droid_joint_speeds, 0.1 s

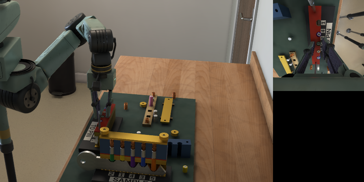R joints -61 112 59 129 53 98 21, 518 -69 105, 0 0 -100, -99 14 0, 23. Torso joints 570. Base. Camera 616 -1220 744, 1 90 -44, 100 0 2

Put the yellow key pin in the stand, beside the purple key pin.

[0.00, 0.00, 0.00, 0.00, 0.00, 0.00, 0.00, 0.81, 0.000, 0.000, 0.000, 0.00]
